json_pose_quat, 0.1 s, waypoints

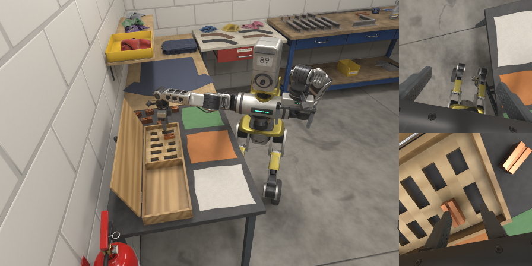R 266 -522 917, 0 -1 -100, -98 -21 0, 48. L 444 139 1168, 0 0 -100, 0 -100 0, 110. Base. Camera 1338 53 1793, -74 -26 -62, -29 96 -5
{"right": {"position": [0.266, -0.522, 0.917], "rotation": [0.004, 0.779, -0.627, 0.005], "gripper": 0.048}, "left": {"position": [0.444, 0.139, 1.168], "rotation": [0.000, 1.000, 0.001, 0.001], "gripper": 0.110}, "base": [0.000, 0.000, 0.000]}

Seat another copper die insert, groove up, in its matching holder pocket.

{"right": {"position": [0.248, -0.538, 0.917], "rotation": [0.005, 0.730, -0.683, 0.004]}, "left": {"rotation": [0.001, 1.000, 0.001, 0.001]}}
